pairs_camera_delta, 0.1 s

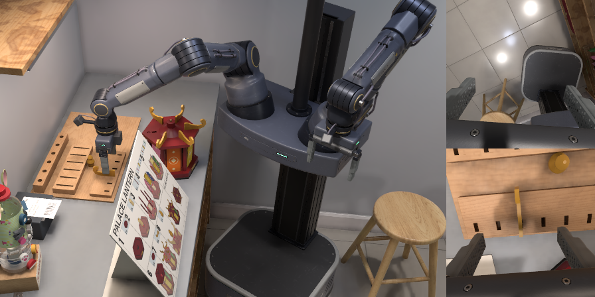R -366 38 1874, -5 78 62, 8 -62 78, 89. L 286 48 1551, -5 78 62, -82 -39 43, 110. Base. Camera 1292, 5 -78 -62

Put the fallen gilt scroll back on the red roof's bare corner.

R: position x=-1 y=+14 z=+11 grip=-40 | L: position x=+0 y=+0 z=+0
